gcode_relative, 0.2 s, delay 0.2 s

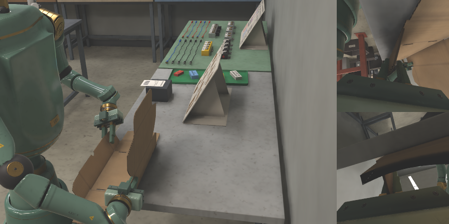R 458 -112 57, -1 100 -8, -100 0 6, 3. L 286 118 54, 22 -81 -55, 93 0 37, 22. Base. Camera 806 -1053 805, -20 87 -45, 98 21 -4

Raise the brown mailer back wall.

T1 G91 G1 X-0.9 Y0.4 Z0.0 A-0.2 B-0.3 C0.0 S0.2
T2 G91 G1 X-15.5 Y26.4 Z18.3 A-1.0 B-0.2 C0.1 S21.7
